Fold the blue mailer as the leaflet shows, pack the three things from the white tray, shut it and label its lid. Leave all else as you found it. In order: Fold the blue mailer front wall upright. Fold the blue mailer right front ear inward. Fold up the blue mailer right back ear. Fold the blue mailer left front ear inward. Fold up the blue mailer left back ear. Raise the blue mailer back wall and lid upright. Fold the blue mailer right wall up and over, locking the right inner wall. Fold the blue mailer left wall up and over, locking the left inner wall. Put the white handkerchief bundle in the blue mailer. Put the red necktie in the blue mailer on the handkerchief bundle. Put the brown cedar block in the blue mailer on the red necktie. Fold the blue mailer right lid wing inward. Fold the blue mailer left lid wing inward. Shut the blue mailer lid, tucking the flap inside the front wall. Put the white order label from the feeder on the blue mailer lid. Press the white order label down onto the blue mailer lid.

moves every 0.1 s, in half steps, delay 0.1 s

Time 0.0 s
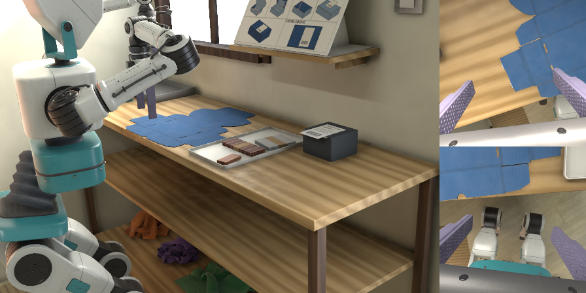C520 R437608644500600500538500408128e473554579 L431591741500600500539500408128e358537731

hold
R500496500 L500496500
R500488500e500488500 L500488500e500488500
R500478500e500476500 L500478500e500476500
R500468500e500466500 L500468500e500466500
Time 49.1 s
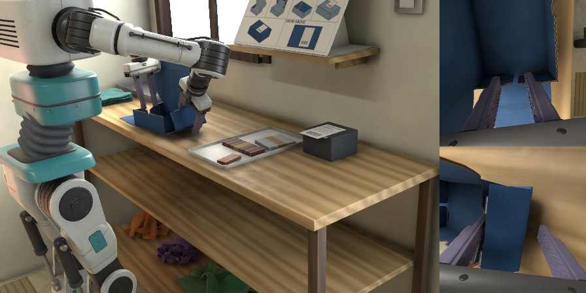C520 R466629674475581554551558437084e493556566 L427624722510599495423505436040e346560736

hold
R493498513 L489544494
R484492524 L492542488
R482486528501502499500
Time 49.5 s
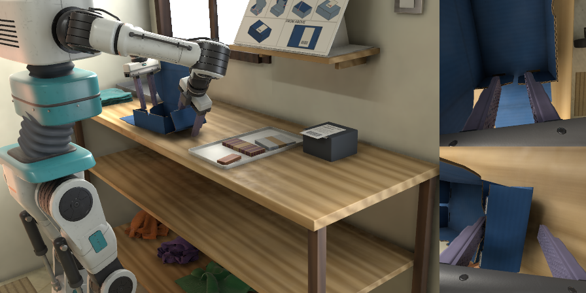C520 R465629675474580554551559437084e493556567 L428624722510599495423505436040e346560736

R485484525
R481482526501502499500
R479482528
R482484525
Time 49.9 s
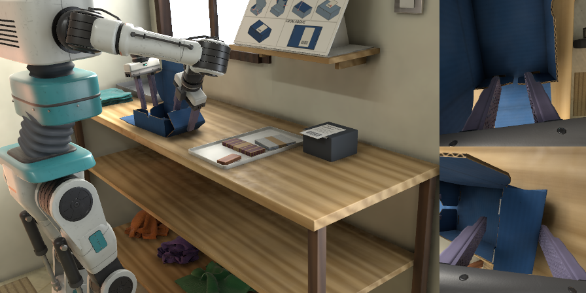C520 R461625680476580555551558436084e493555571 L428624722510599495424504436040e347560735

R487486524
R491492517
hold
hold
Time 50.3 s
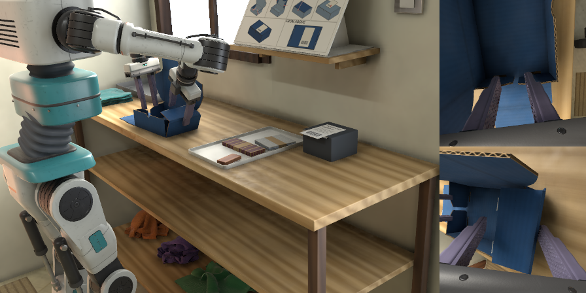C520 R458622684476580555551558436084e493555576 L428624722510599496424505436040e347560735

hold
R501502501500500500470
hold
hold
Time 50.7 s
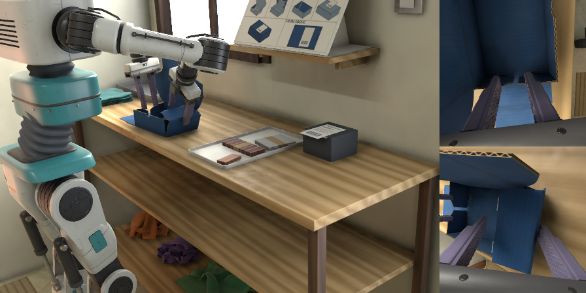C520 R458622684476580555551558436084e493555576 L428624722510599496424505436040e347560735

hold
hold
hold
hold
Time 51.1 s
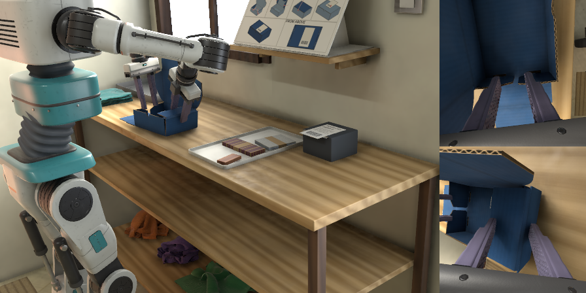C520 R458622683477580555551558436054e493555575 L428624722510599496424506436040e347560735

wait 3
R500508506494500497500
R500518506485500490500e500486541
R501526504476498484500
R501530501474498484500
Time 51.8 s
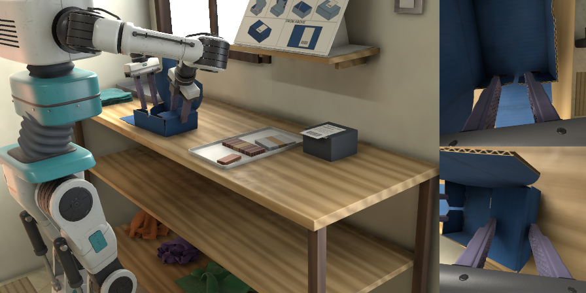C520 R458624684480584550553553434054e493553579 L428624722511599496424506436040e347560735

R504534499474500484490
R506532497472500482500
R507530496471500481500
R507534493468500481500
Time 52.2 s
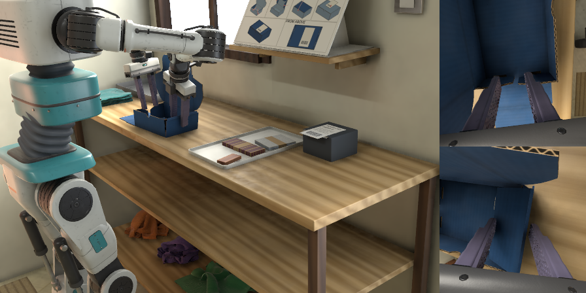C520 R458628684490594534559533426054e491550593 L428624722511599496424506436040e347560735

R510534490469500479500
R516536485468500478500
R512522492475500482500
hold
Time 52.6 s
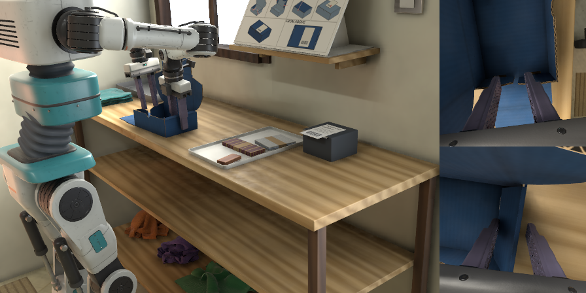C520 R459633682504599513562508422044e486549607 L428624722510599496424505436039e347560735

R503504500
hold
hold
hold
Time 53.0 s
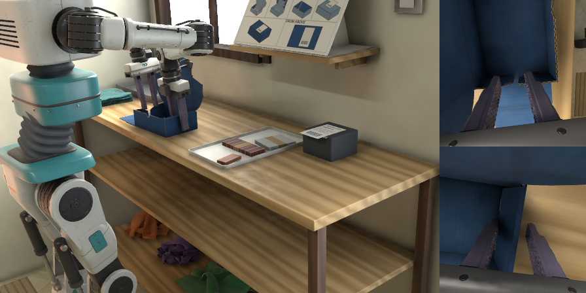C520 R459634682508599509562502422044e484549610 L428624722510599496424505436040e347560735

R501502501497500500463
hold
R500502503500500500500
hold
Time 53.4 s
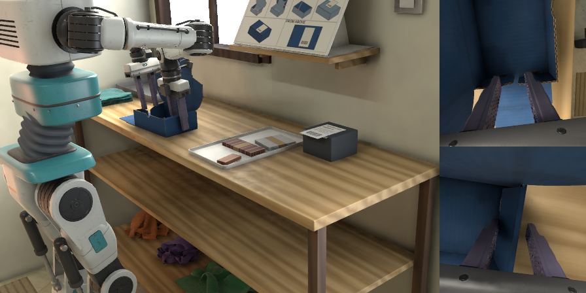C520 R459634682508599508562501422044e484549610 L428624722510599496424505436040e347560735

hold
hold
hold
hold
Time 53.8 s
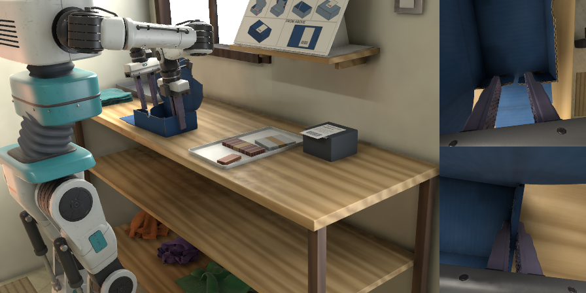C520 R459634682509599508562501422008e484549610 L428624722510599496424505436040e347560735

R501498504500500503497
R501494501498500504500
R503498500497500506505
R503508500e503498494
R503516497
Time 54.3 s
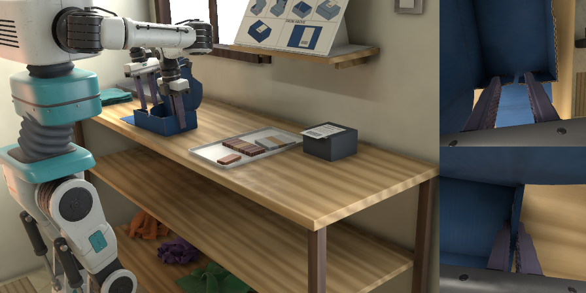C520 R460634682509599507563500422008e483548611 L428624722511599496424506436040e347560735

R503520497
R503528494
R503536494
R504544493
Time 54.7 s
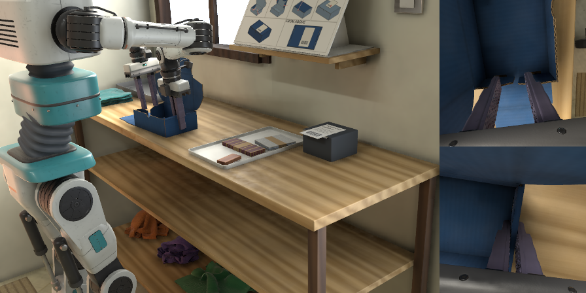C520 R460634682508599507563501422008e483548611 L428624722511599496424506436040e347560735

R504552493
R503554492
hold
hold
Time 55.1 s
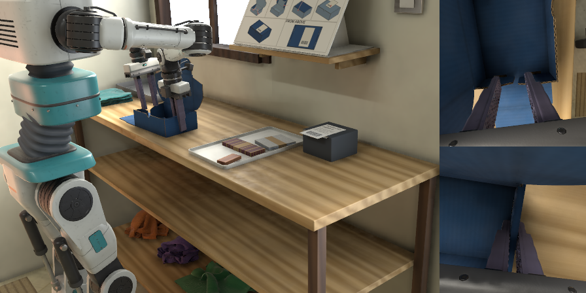C520 R460636682508599507563501422009e483549611 L428624722511599496424506436040e347560735

hold
R503542492 L483502497496498507461
L483470500496490507500
L490466504496472501500
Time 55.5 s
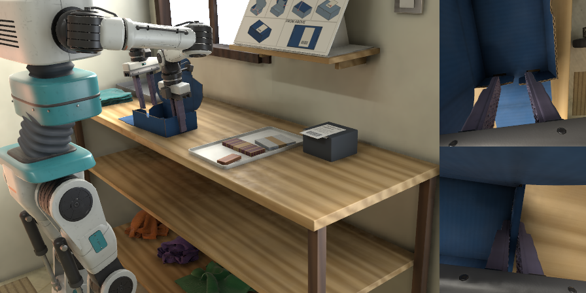C520 R460637682508599507564500423009e483550611 L426623721509600495425503435042e347559736

R505534490 L497478508496454498500
R512516483 L497498511497444500500
R522498474 L497502511499442499500
R531494463 L495502510499444499500
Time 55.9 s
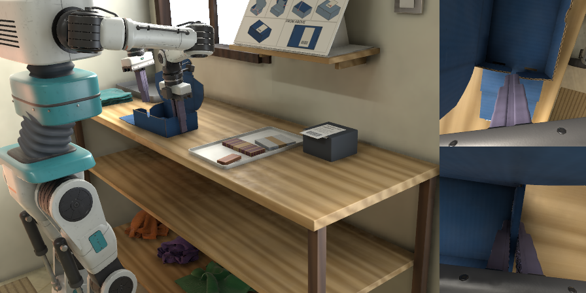C520 R461637680507599507563501422009e484550609 L425619723511599497452503412000e344559736

R531494457 L493500510497444497500
R532498456e523488454 L493502510497444497500e487498501
R535500456e521486452 L494506511499444499500e490498501
R535502456 L494506511499444499500
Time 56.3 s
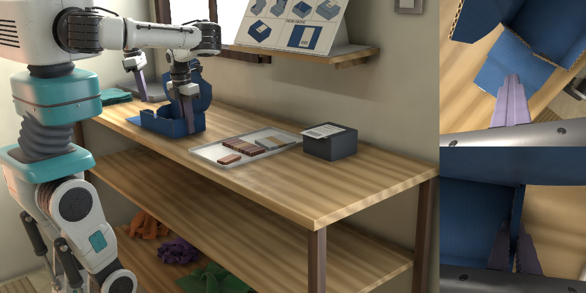C520 R468635671507600506562501422009e489548600 L423619725514599501493502400000e340559736

R534504457 L493508510499444499500
R531506460 L493510510499444499500
R526512464 L494510508499444499500
R515520475 L496512507499444499500
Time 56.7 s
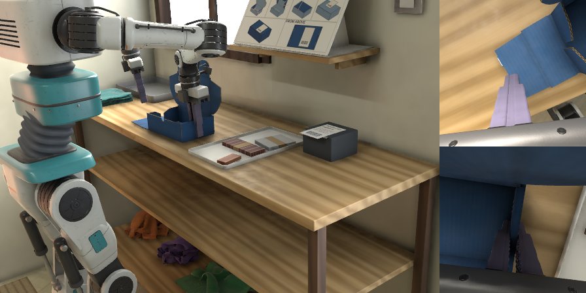C520 R476636662506600506562501422009e492547590 L422621727513599506535501406000e339560736

R506526486 L497516506499448499500
R502528490 L497536508496468501500
L495558510493490507500
L498568507493502510500
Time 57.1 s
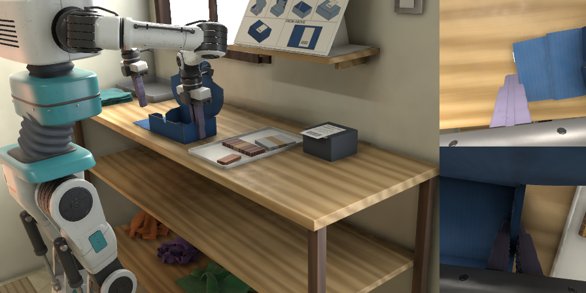C520 R477637661507599508563502422009e493547587 L420626729511599507562499421000e339563734

L500564503495504510500
L503540500
L501514501499502501500
L501502501
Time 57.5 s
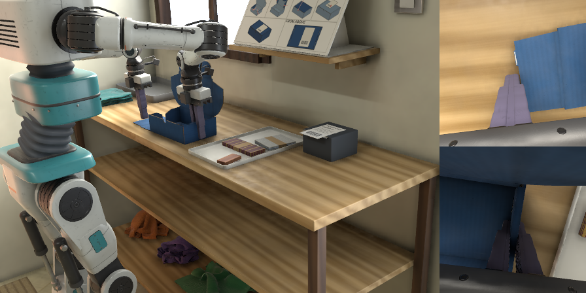C520 R477637661507599508563502422009e493547587 L420637729506600504560500420000e342568733

hold
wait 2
L503500500
L503498497
L503498497
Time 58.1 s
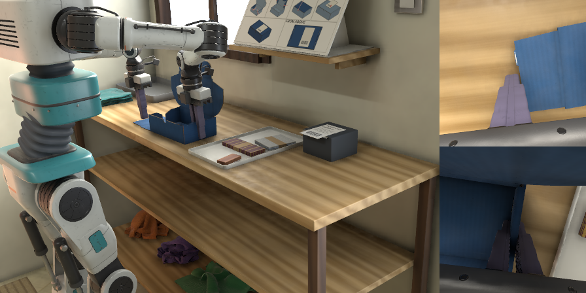C520 R477637661507599508563502422009e493547587 L420637729506600503560499420000e342568733

hold
L503500500
hold
L503504500
L503512506496502507500
L504520507493504513500
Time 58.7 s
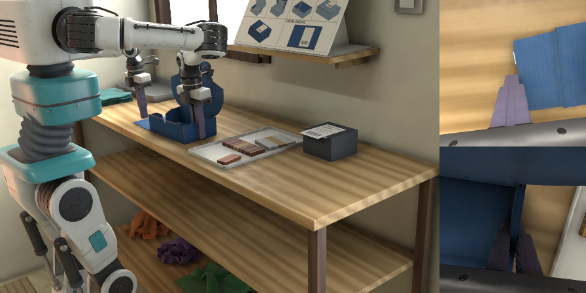C520 R477637661507599508563502422009e493547587 L420636729506600503560499420000e342568733

L510516499
L513508490501500501500
L510502490509500492500
L509500492516502479500e463496505
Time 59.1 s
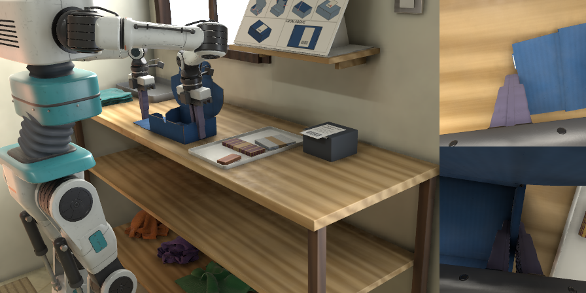C520 R477637661507599508563502422009e493547587 L421639729500600501559501419000e346568732

L510496490516502471500
L510492490514500468500
L512488489507496466500
L510486488497496467500
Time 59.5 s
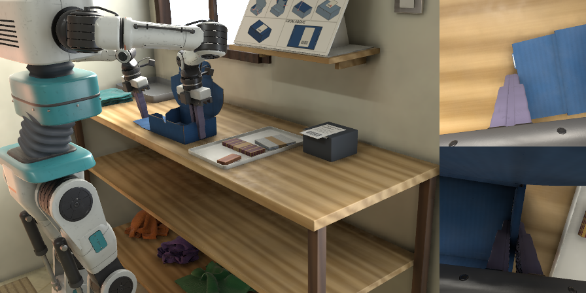C520 R477637661507599507563501422009e493547587 L422638729518597514559501420000e336568733

L510484485484496471500
L512482483474496475500
L515484481467498479500
L518488478464500482500
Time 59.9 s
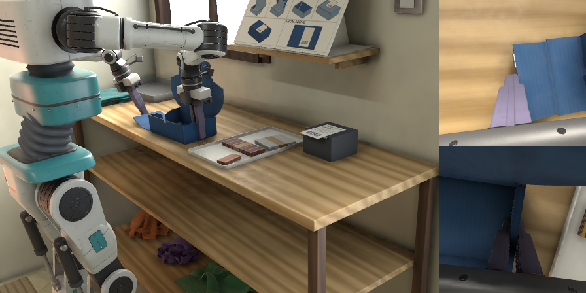C520 R477637660507599507563501422009e493547587 L423634728538592508561481423000e323565732

L522492474463506493500
L525494468463512502500
R499528493 L531492463467512503500
L532484464473508501500
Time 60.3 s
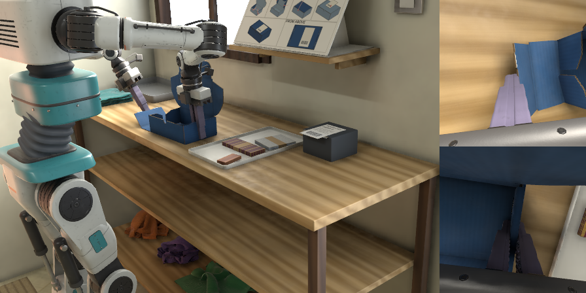C520 R477637660507599507563501422009e493547587 L426632723543589482557458430000e323565732

L531470463483504497500
L529460464493500493500
L529452464496498493500
L526452467496498496540
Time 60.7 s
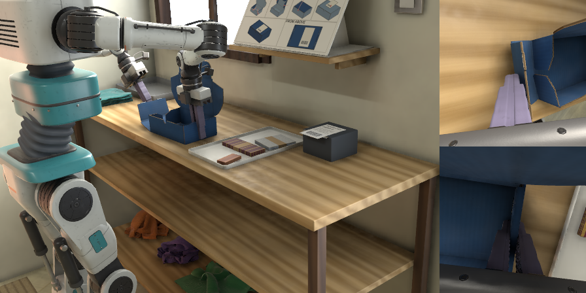C520 R477637660507599507563501422009e493547587 L432626716544585470554448434000e328566732

L518470481497500497540
L509490492499502499540
L504500499500500500540
L503502500500500500540
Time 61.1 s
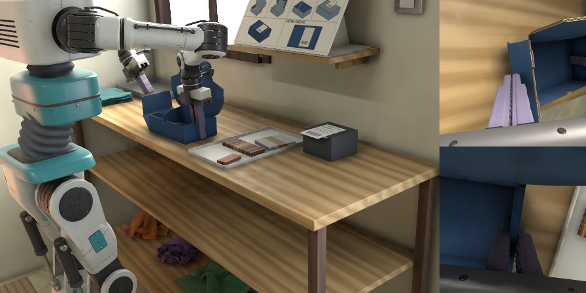C520 R477637660507599508563502422009e493547587 L435619712546583469553446435012e329565733

L503502500500500500520
L501502501
hold
hold
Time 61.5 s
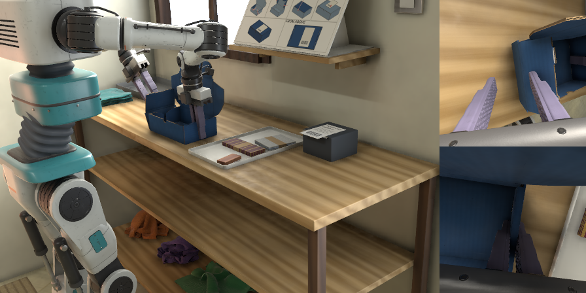C520 R477637660507599508563502422009e493547586 L435619712546583469553446435054e329565733

hold
L516510485
L529520467e528512498
L535522459
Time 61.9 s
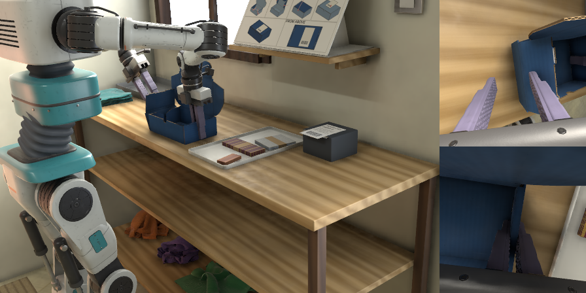C520 R477637660507599508563501422009e493547587 L436620711546583469553446435054e330566733

L535520459
L535516461504500504500
L532512464508500509500
L523522472514502515500
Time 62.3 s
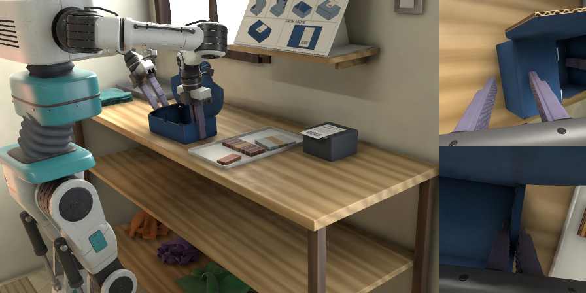C520 R477637660507599507563501422009e493547587 L443623702545584470554447434054e338569732

L510534488519502520490
L503534500522502523500
L498532507526502525500
L497528508528500526500
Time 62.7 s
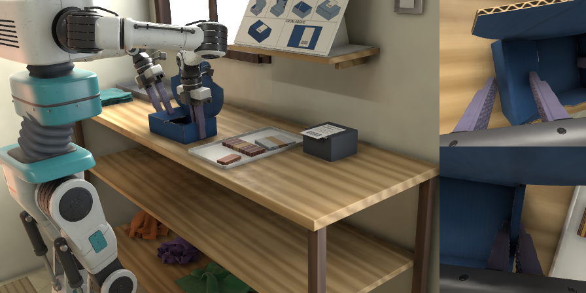C520 R477637660507599507563501422009e493547587 L446628699533592481559464428054e351570730

L497524508528500526500
L497520506528500526500
L496518507526500522500
L498514507517500515500
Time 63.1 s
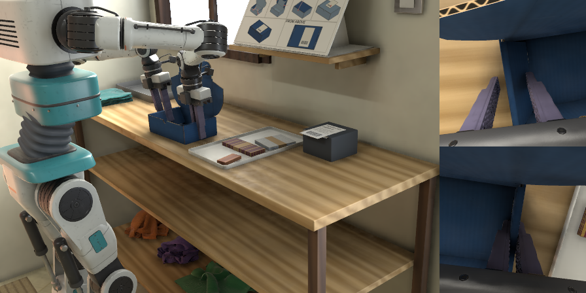C520 R477637660507599507563501422009e493547587 L445632700515599500563491423044e366569727

hold
hold
L501502501
L501502501500500500463
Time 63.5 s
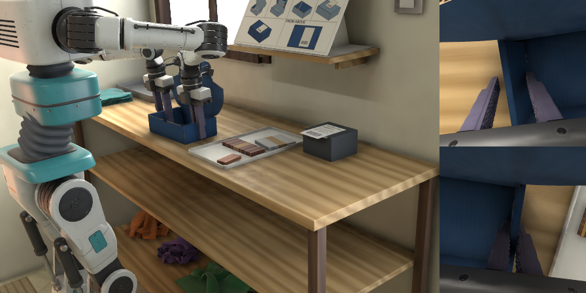C520 R477637660507599507563501422009e493547587 L445634700509599507563500423044e370568725

hold
hold
hold
hold
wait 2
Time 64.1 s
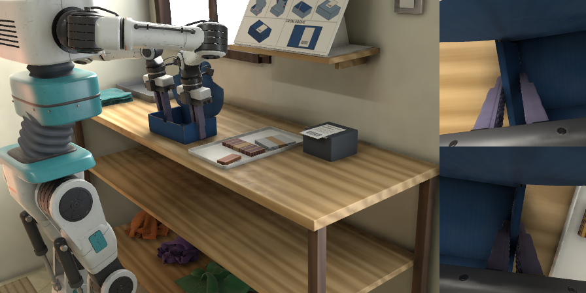C520 R477637660507599508563501422009e493547587 L445633700510599506563498423021e370568726

L501502501501500504500
L503498500498500504500
L501504501
L501514501
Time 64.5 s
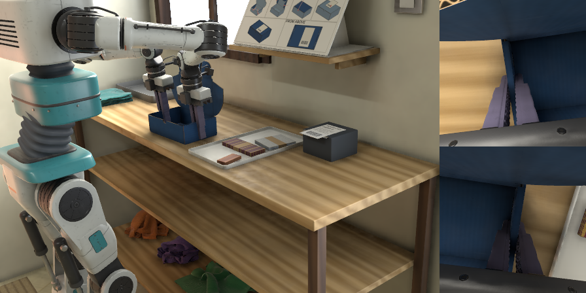C520 R477637660507599507563501422009e493547587 L444633701508599507563500423009e370568726

L499522501
L497530503498500504500
L497538503e496506498
L496546504
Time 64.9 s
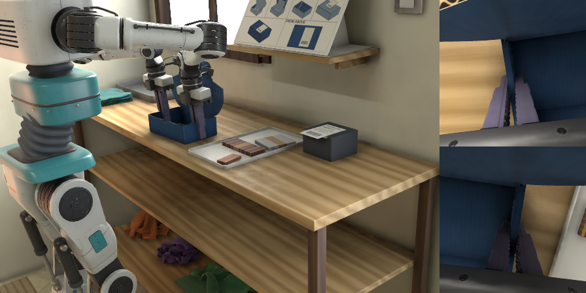C520 R477637660507599507563501422009e493547587 L444634701508599507563500423009e370568726

L496552504
L493556504
L493552504
hold
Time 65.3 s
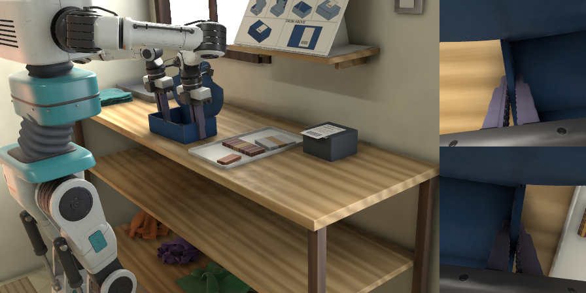C520 R477637660507599507563501422009e493547587 L444635701509599507563500422010e370568726

hold
hold
R503504503499500501500 L503504503499500501500
hold
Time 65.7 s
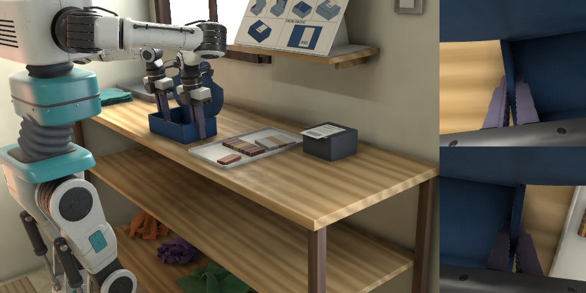C520 R477637660507599507563501422009e493547587 L444636701509599507563500422010e370568725

hold
R499504499 L499504499500500500500
hold
hold
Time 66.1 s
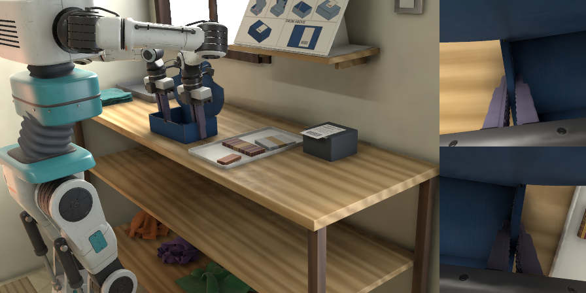C520 R478637661507599507563501422009e493547588 L445636702509599507563500422009e369568726

R500500500500500500500 L500500500
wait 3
R501500501500500500523 L500500500500500500523
hold
hold
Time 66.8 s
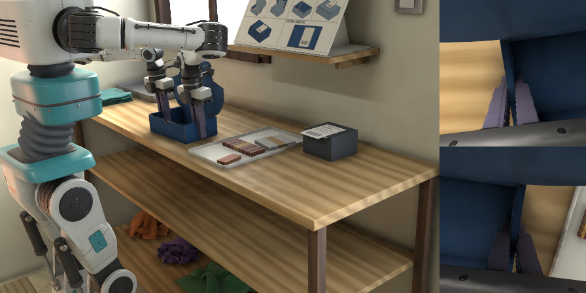C520 R478637661507600507563501422009e493547588 L445636702508599507563500423009e369568726

R500502500
R499500499 L500500500
R497470497500502503500 L499476499498500504500
R497432494 L494444497
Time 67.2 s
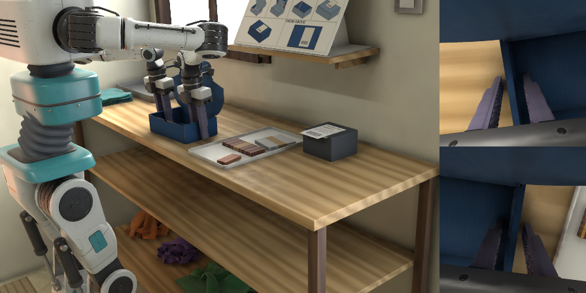C520 R478636661507600506563501422032e493547588 L445636702508599506563500423032e369568726

R493404490 L492414494
R489394483500500500540 L485398492
R509416466500502497540e508454459 L459404492499504501500
R542450449503506494540e506466437 L428422494498512504500e458458534
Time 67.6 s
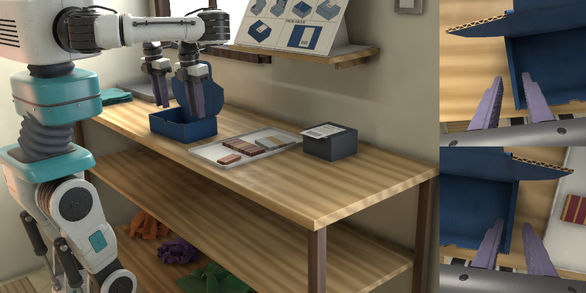C520 R477615658507599507562502422032e495539583 L442616700507600506563500422032e371562728

R577486447506510492540 L404446509497522506500e428450543
R602510453506512489540 L390468527494532508500e405460540
R613524459505514487540 L386480536494538511500e394472531
R616526459507514487532 L384482538494540511500
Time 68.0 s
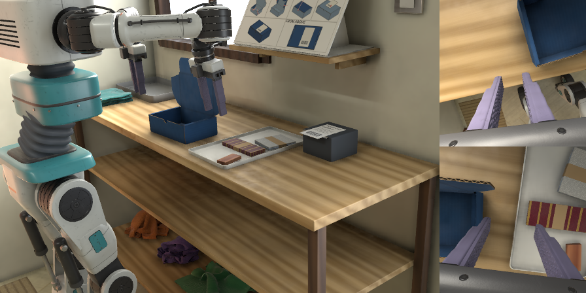C520 R495613647514598511556501417082e496535568 L420605703504600502547500412032e356553736

R617524458507512487500 L384480538495540510500
R617522458506512486500 L387482538495538510500
R617522461508512485500 L423488526496524507500
R611522461509512486500e494508473
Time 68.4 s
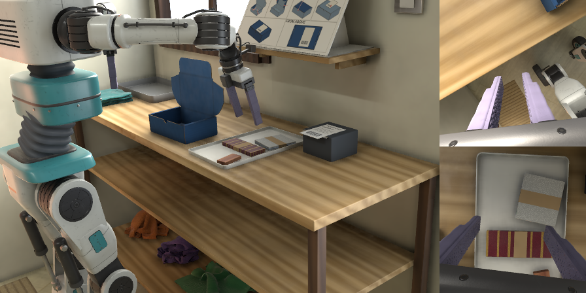C520 R521618638525596514548501412104e494538557 L396600711499600499521499402032e331547738

R576516472506508492500 L496502501500502503500
R529506490502504496500
R503500500
hold
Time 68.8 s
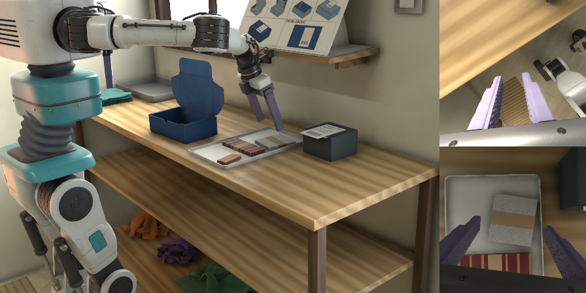C520 R534621634530594516543501410104e493539553 L395600711498600498519499402032e327546738

hold
hold
hold
R497500500 L499500501
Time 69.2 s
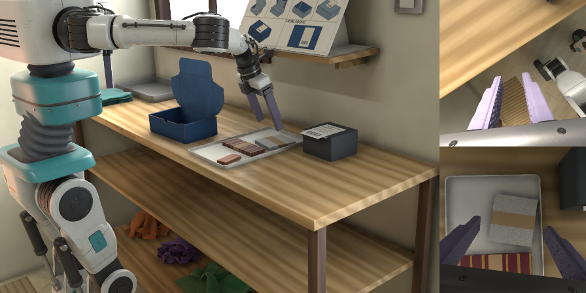C520 R534621634531594516543501410104e493539553 L395600711497600498519499402032e327546738

hold
hold
R515522508
R531546515
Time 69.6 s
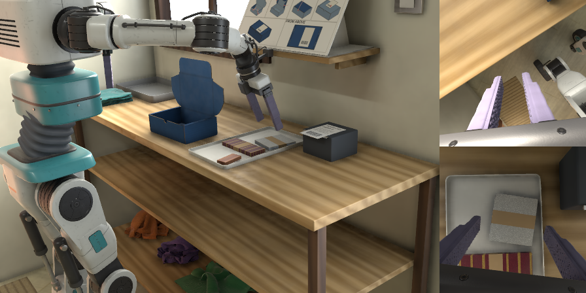C520 R534621634531594516543501410104e493539553 L395600712497600498519499402032e327546738

R533552518 L500500500
R528546515
R515536508
R504526502
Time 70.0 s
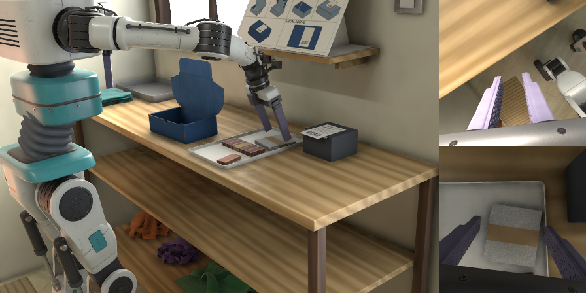C520 R540632637530594516543501410104e494543560 L395600712497600498519499402032e327546738

R500514503
R498504507
R492502515
R488502522
